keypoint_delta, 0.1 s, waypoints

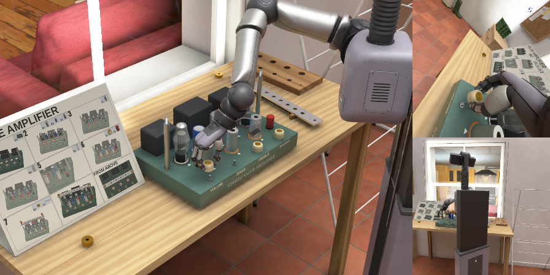R 22 962 1370, 0 100 -1, -90 0 -43, 23, tips 12 19 104, 20 54 105, 5 55 105, -8 36 46. Base. Camera 1080, 1 54 84, 100 -2 0

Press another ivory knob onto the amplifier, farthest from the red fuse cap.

R501500499486500495512500507t502511498i499495498m500495498r500500500 B497482513
